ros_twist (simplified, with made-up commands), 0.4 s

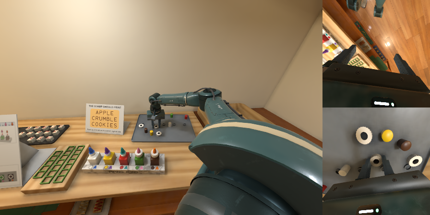R 493 -462 22, 0 0 -100, 65 76 0, 31. L 316 156 280, 0 0 -100, 0 100 0, 110. Base. Head -48 31. Camera 89 -67 517, 57 -63 -52, -74 -67 0

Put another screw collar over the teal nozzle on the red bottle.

right_twist: {linear: {x: -0.010, y: 0.038, z: 0.165}, angular: {x: 0.00, y: -0.01, z: 0.17}}
right_gripper: {position: 0.001}
left_twist: {linear: {x: 0.000, y: 0.000, z: 0.000}, angular: {x: 0.00, y: 0.00, z: 0.00}}
left_gripper: {position: 0.110}
cmd_vel: {linear: {x: 0.000, y: 0.000}, angular: {z: 0.000}}
head: {pan: 0.00, tilt: 0.00}
